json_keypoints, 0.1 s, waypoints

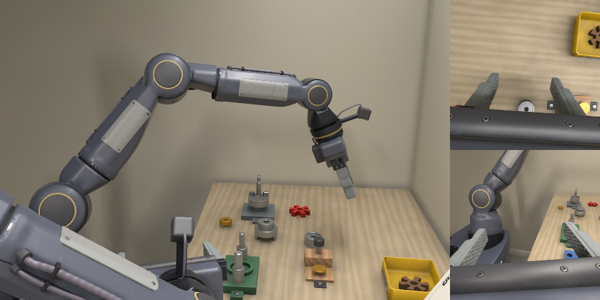R 353 -61 203, -39 92 -12, 92 39 2, 110. L 631 437 142, 39 0 -92, 1 -100 0, 74. Base. Camera 550 -707 560, -16 94 -29, 99 17 0
{"right": {"points": [399.5, -171.2, 217.6, 293.4, -86.7, 202.2, 413.1, -36.0, 204.8]}, "left": {"points": [584.1, 436.4, 252.3, 632.1, 390.0, 142.1, 630.8, 483.6, 142.0]}, "base": [0.0, 0.0, 0.000]}

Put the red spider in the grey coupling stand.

{"right": {"points": [399.4, -170.7, 217.7, 293.4, -86.2, 202.1, 413.1, -35.5, 204.9]}, "left": {"points": [568.9, 458.6, 253.2, 617.6, 415.5, 142.0, 610.9, 508.9, 142.3]}, "base": [-0.2, 0.4, 0.000]}
